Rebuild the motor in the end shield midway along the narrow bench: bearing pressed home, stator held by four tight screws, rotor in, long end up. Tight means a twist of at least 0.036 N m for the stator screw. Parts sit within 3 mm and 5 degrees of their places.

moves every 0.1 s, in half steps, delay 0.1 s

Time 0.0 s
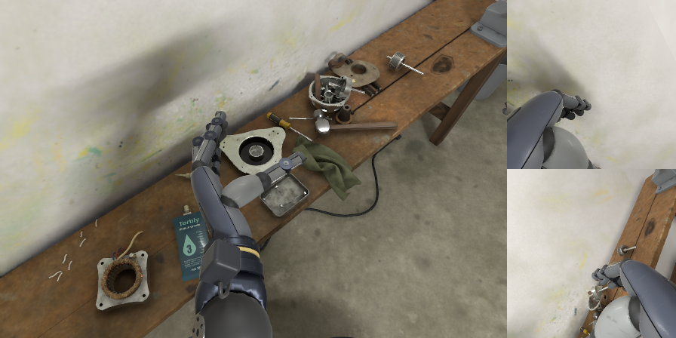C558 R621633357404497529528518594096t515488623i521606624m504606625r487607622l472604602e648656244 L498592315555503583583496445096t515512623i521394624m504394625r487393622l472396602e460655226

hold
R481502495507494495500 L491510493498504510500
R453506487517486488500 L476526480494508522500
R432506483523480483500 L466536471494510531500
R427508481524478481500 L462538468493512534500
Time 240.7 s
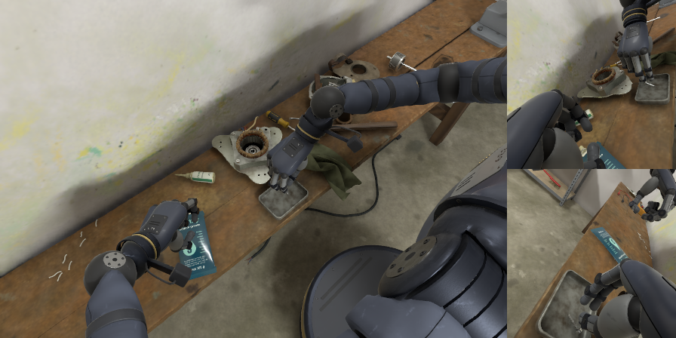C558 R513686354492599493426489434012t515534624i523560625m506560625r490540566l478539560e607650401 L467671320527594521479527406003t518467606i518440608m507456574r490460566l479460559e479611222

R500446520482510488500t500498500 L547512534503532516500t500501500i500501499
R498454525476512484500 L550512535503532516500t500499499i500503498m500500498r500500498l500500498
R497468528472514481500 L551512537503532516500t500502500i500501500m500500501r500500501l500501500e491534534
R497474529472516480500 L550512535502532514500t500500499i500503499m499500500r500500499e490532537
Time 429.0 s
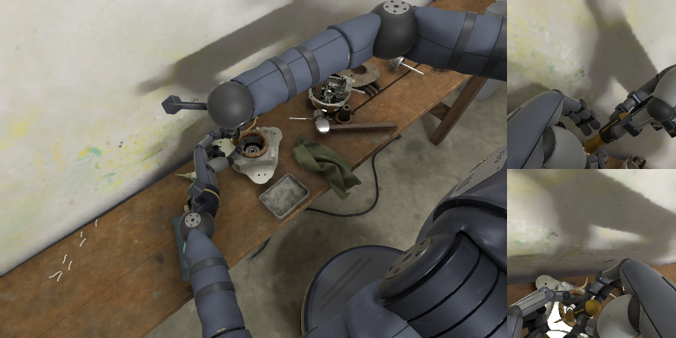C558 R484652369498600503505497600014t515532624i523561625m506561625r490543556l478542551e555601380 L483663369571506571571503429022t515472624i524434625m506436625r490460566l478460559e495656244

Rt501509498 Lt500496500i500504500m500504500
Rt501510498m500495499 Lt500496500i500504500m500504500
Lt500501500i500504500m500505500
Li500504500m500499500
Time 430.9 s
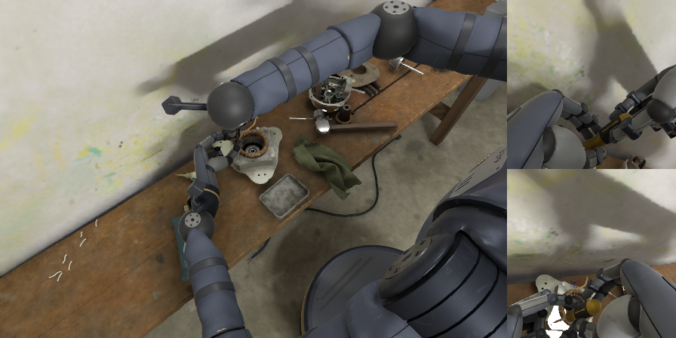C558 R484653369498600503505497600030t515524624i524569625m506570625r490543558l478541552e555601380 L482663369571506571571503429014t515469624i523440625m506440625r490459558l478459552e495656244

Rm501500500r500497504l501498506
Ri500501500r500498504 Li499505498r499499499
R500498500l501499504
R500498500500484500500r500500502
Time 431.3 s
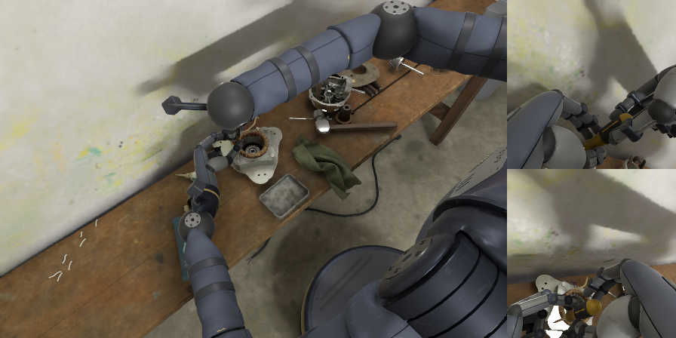C558 R484653369498600503505497600033t515523624i524571625m507571625r490540563l479539558e554601380 L482663369571506571571503429014t515469624i523440625m506440625r490458556l478458551e495656244

R501498497499444498500r500500502
R501500497501410497500r500500502e546484576
R506500498501396497500e559496586
R506500499501392497500
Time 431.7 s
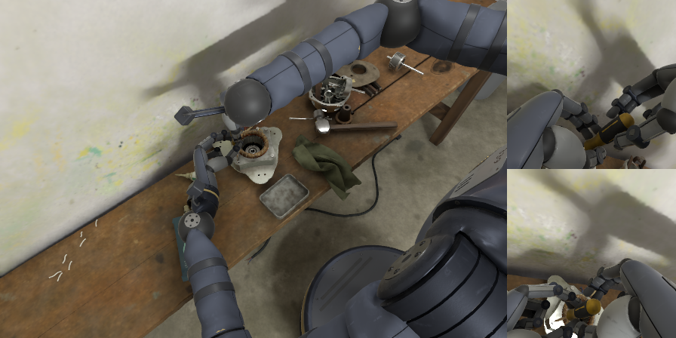C558 R484652369498600503459497591033t515523624i524571625m507571625r490540566l479539559e562599393 L482663369571506571571503429014t515469624i523440625m506440625r490458556l478458551e495656244

R504500500501392497500
R503498503502394499500
R503500503499396498500
R502500504499400498500e548490540
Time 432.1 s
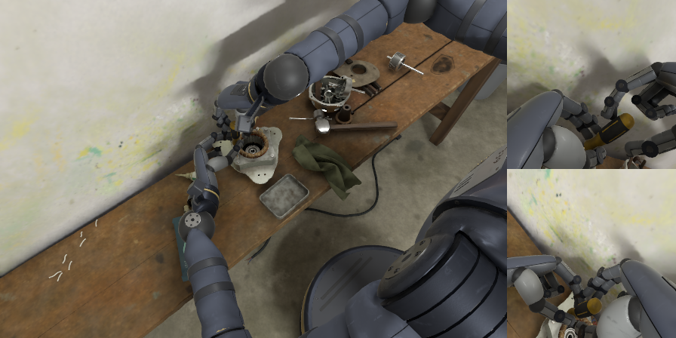C558 R485653369499600503407498535033t515523624i524571625m507571625r490540566l479539559e576600407 L482663369571506571571503429014t515469624i523440625m506440625r490458556l478458551e495656244

R500498504500412500500e531466526 Lt500488497i500504499m500507497r500499500
R497498503500424500500e514462513
R497498503500428500500
R497498503499430498500
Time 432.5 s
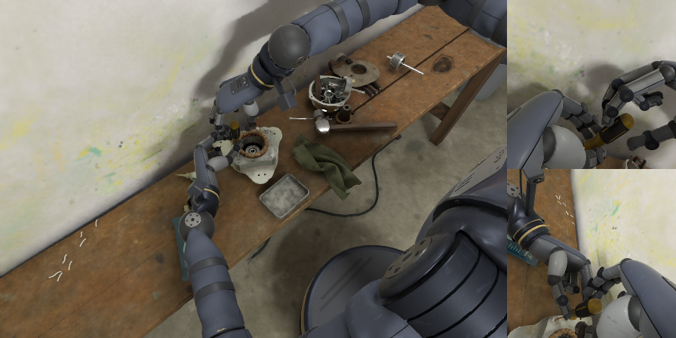C558 R485653369498600503404499473033t515523624i524571625m507571625r490540566l479539559e580595411 L482663369571506571571503429014t515469624i524440625m506440625r490457556l478458551e495656244

R498500505499430498500
R497500503499426498500
R498500501502416499500
R496500502502410499500
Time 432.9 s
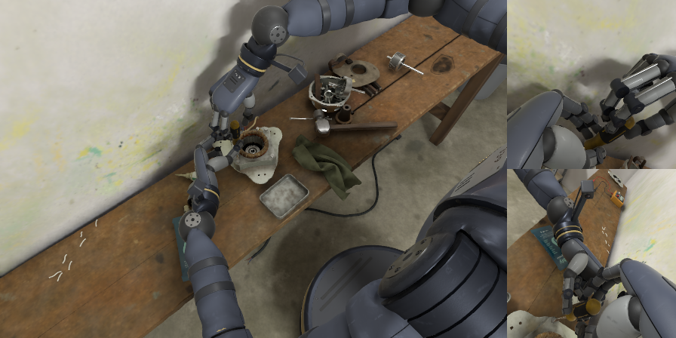C558 R484652370499600502431501428033t515523624i524571625m507571625r490540566l479539559e575603406 L483663369571506571571503429014t515469624i524440625m506440625r490457556l478458551e495656244

R496500502502412499500
R496500500501418497500
R497500499504430498500
R500500496502458499500
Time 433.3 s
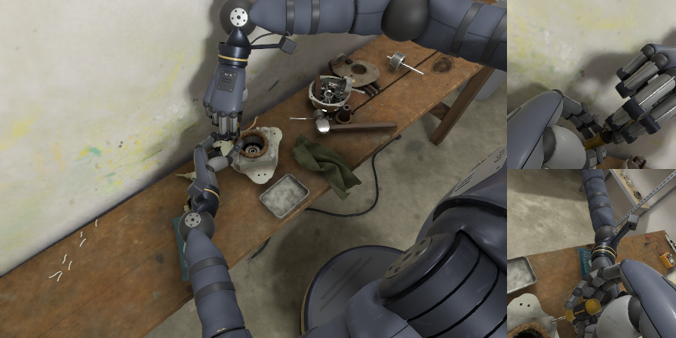C558 R484652370498600501486501401033t515523624i524571625m507571625r490540566l479539559e560603390 L482663369571506571571503429014t515469624i524440625m506440625r490457556l478458551e495656244

R501498493
R501500497502498499500
hold
hold
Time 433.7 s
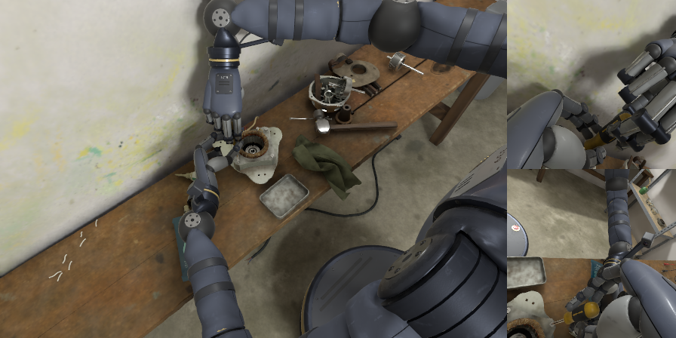C558 R484652369498600502499502400033t515523624i524571625m507571625r490540566l479539559e558603387 L483663369571506571571503429014t515469624i524440625m506440625r490457556l478458551e495656244

Rt500501500m500499500
R500498504t500502500
R501498508t501506499i500498500m500497499r500500499l500500499
Rt500501500i500501500m500499500r499500500l500500501
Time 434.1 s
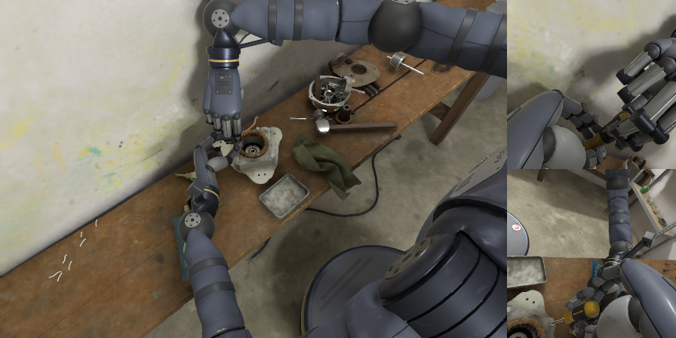C558 R484652370498600502498502400031t515524624i524571625m507570625r490540566l479539559e558603387 L482663369571506571571503429014t515469624i524440625m506440625r490457556l478458551e495656244

Rt500504499i500498500m500497499r500500499l500501500
Rt500499500m500500501r500500501l500500501
Rt500502500m500499500
Rt500500501i500498501m500498501
Rt500502501i500496500m500495500
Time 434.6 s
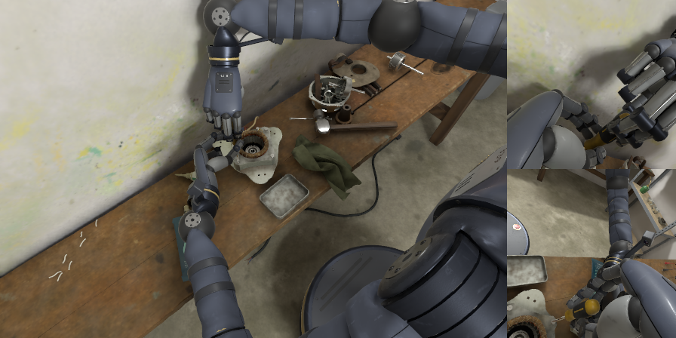C558 R484652370498600502498502400026t515527624i524569625m507567625r490540566l479539560e558603387 L482663369571506571571503429014t515469624i524440625m506440625r490457556l478458551e495656244

Rt500503500i500495500m500495500
Rt500505500i500494500m500494500
Rt500505500i500495500m500495500
Ri500495500m500500499
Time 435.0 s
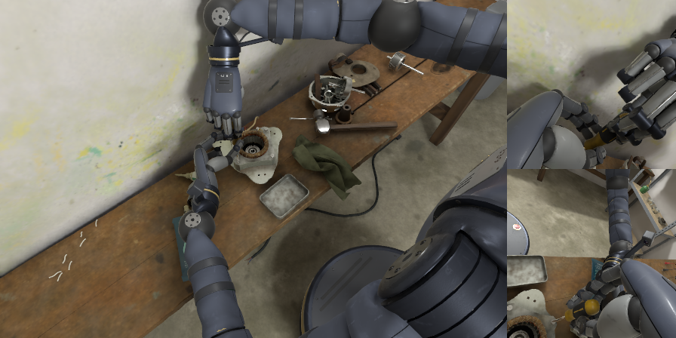C558 R484652370498600502498502400017t515530625i524562626m507562626r490540566l479539560e558603387 L482663369571506571571503429014t515469624i524440625m506440625r490457556l478458551e495656244

Rt500501499i500498499m500498499
Rt500506498i499497499m499496498r500500499l500500499
Rt500509497i499496498m499494498r500500497l501500497
hold
Rm500496499r500500497
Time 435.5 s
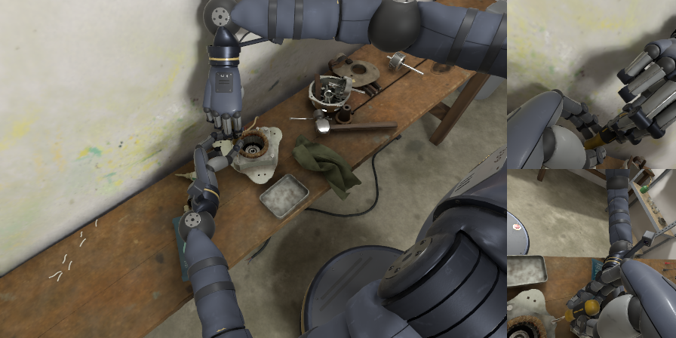C558 R484652370498600502498502400015t515531624i524562625m506561625r490540564l479539557e558603387 L482663369571506571571503429014t515469625i524440625m506440625r490457556l478458551e495656244

Rr500500497l501500497 Lt500491497i499503499m500506497
Rt501507498 Lt500497499i500501500m500502499
Rr500500497 Lt500501500i500499500m500499500
Rr500500497l500500498 Lt500502500i500498500m500498500
Lt500503500i500497500m500497500
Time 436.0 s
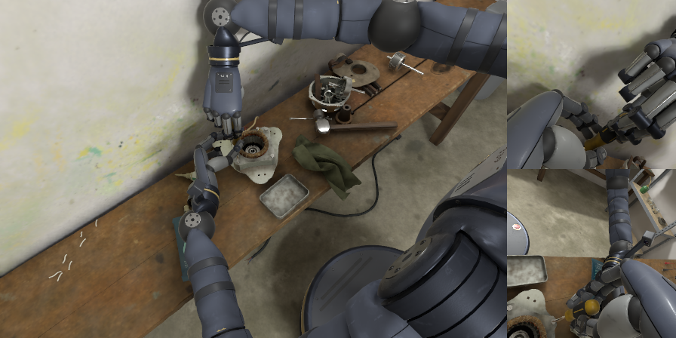C558 R484652370498600502498502400015t515531624i524562625m506561625r490540560l479539554e558603387 L482663369571506571571503429017t515471625i524439625m506439625r490457556l478458551e495656244

Lt500504500i500496500m500496500
Rr500501498l500501499 Lt500504500i500494500m500493500r500501502l500502504
Li500495500r500502506l500501503
Lr500501504l501502506
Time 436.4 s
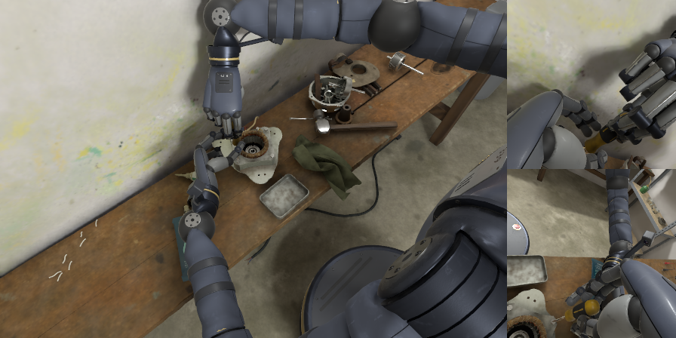C558 R484652370498600502498502400015t515531624i524562625m506561625r490540558l479540553e558603387 L482663369571506571571503429027t515475624i524433625m506432625r490458559l478460553e495656244

Rr499501499l500501499 Ll501500503
Lr500500502l500500503
Ll500500502
Rt500508498r500502499l500501499 Lr500500502
R500498496 Lr500500502
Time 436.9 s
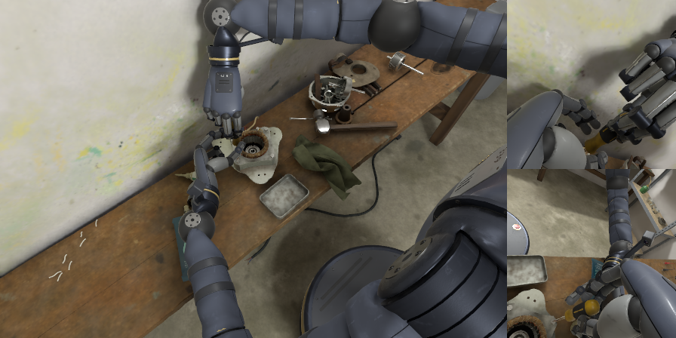C558 R484652370498600502498502400015t515531624i524562625m506561625r490541557l478541552e558603387 L482663369571506571571503429029t515475624i524432625m506431625r490459563l478460558e495656244

R499500494500506500500 Lr500500502l501500501
R501500497501534502500e535504552 Lr500500502
R503500501499564503500
R507500506496582502500e572504587 Lr500501501l500501501
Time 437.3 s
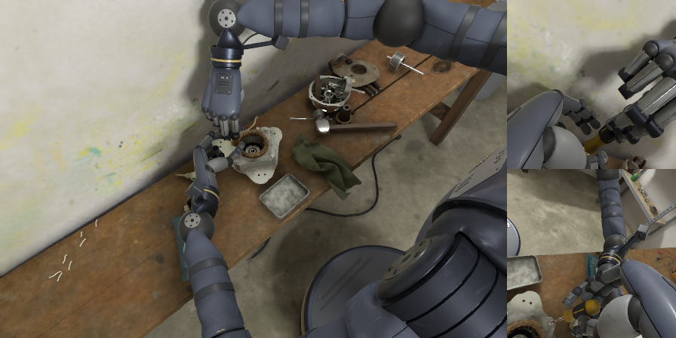C558 R483652369498600503475503403015t515531624i524562625m506561626r490543556l478542551e565604396 L482663369571506571571503429029t515475624i524432625m506431625r490459565l479460559e495656244

R504500505497588503500t501509498i499495499m500495498e574490575 Lr500501501
R503500501497590503500t501510498m500494498e558466560
R503500497497582503500t501511497
R506502498497574503500
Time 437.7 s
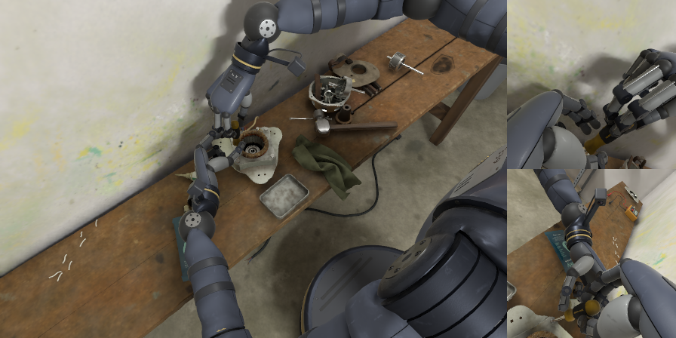C558 R484652370498600503422501437014t515531624i524561625m506561626r490543556l478542551e577598409 L483663369571506571571503429029t515475624i524432625m506431625r490460566l478461560e495656244

R504502498496570502500
R504502498498570501500e503474503
R501502497498570501500e498514501
R500502496498574501500e493546494 Le502498499
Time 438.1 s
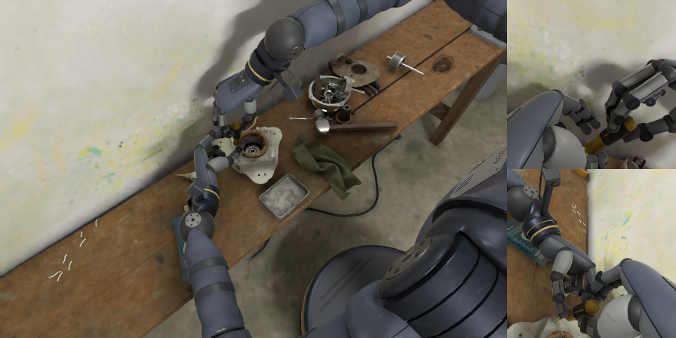C558 R485652369498600502401499483014t515532624i524561625m506561626r490543556l478542551e580593411 L482663369571506571571503429029t515475624i524432625m506431625r490460566l478461560e495656244

R499502498498586501500e480546483
R498502496499600503500
R497502497499606503500
R496502495499608503500e433508435
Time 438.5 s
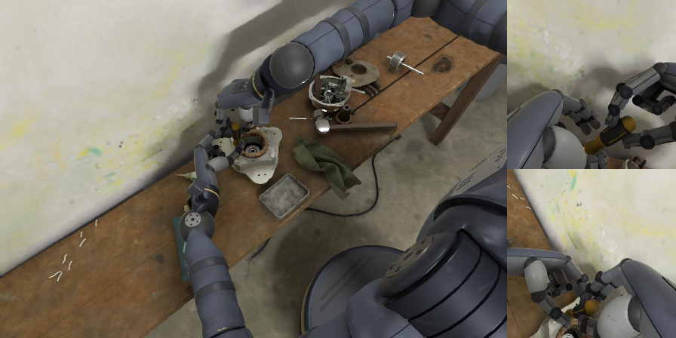C558 R485652369498600502413497550014t515532624i524561625m506561626r490543556l478542551e572600404 L483663369571506571571503429029t515475624i524432625m506431625r490460566l478461560e495656244

R497502497498608501500
R498502496500608500500e431506414
R499502498500608500500e435500408
R499500498498602501500
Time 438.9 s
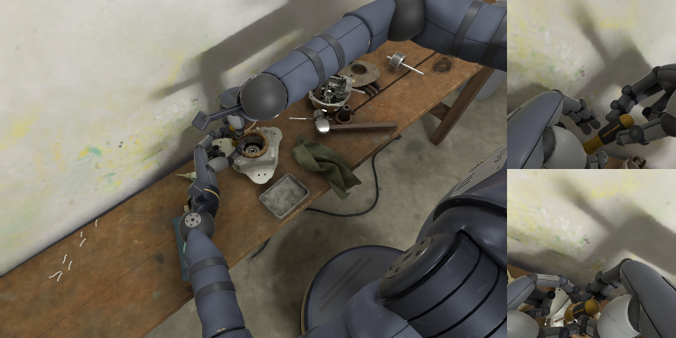C558 R484653368497600502475497597014t515532624i524561625m506561626r490543556l478542551e559601388 L483663369571506571571503429029t515475624i524432625m506431625r490460566l478461560e495656244

R501500502497564499500
R502502506499524498500
Rt502509498m500495498
Rt502507498i499496499m500496498
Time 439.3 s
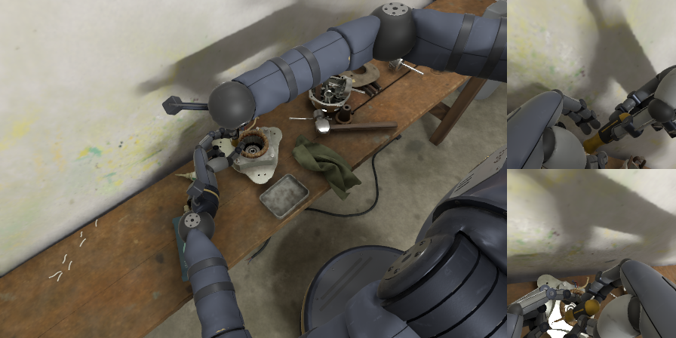C558 R484652369497600502504498600014t515532624i524561625m506561626r490543556l478542551e555602381 L483663369571506571571503429029t515475624i524432625m506431625r490460566l478461560e495656244

hold
hold
hold
Rt501509497i499495498 Lt500495500i500505500m500505500
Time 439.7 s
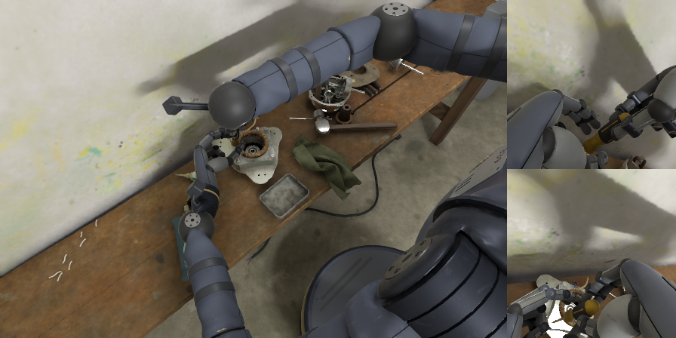C558 R484653369498600502503498600015t515531624i523561625m506561625r490543556l478542551e555602381 L482663369571506571571503429029t515475624i524432625m506431625r490460566l478461560e495656244

Rt501508498i500496499
Lt500495500i500505500m500505500
Lt500495500i500505500m500505500
Li500505500m500505500
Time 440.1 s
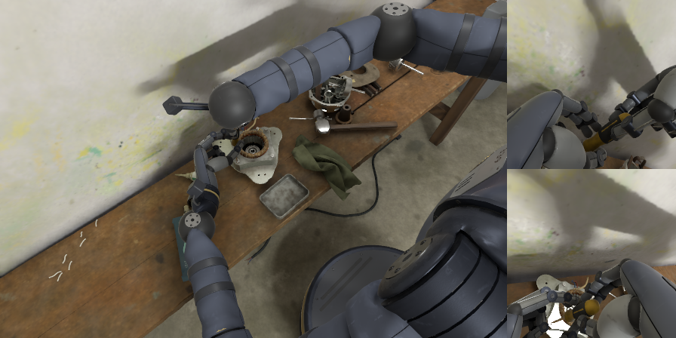C558 R484653369498600502503498600015t515531624i524561626m506561625r490543556l478542551e555602381 L482663369571506571571503429018t515470625i524437626m506437625r490460566l478461560e495656244

Lt500501500i500506500m500505500
Lt500498499i500501499m500501499
Lt501493498i499502499m500502499l501500499
Rt501509498 Lt501487497i499503498m500503498r500500497l501500497
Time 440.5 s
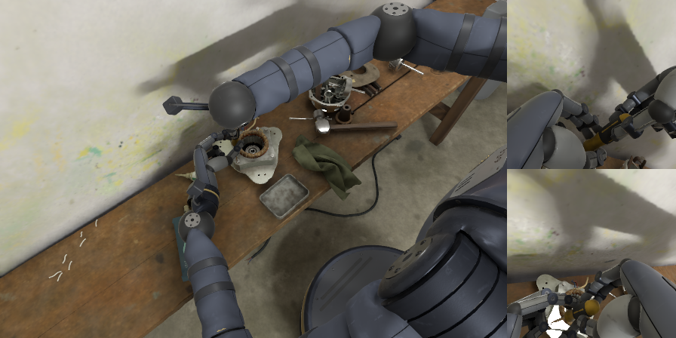C558 R484653369498600502503498600015t515531624i524561625m506561625r490543556l478542551e555602381 L482663369571506571571503429016t515470624i524440625m507439625r490460566l479461560e495656244

Rt501508498 Lt501486497i499506499m499505498
Lr500500497
Lt501488497i499506498m499506498r500500497l501499497
hold
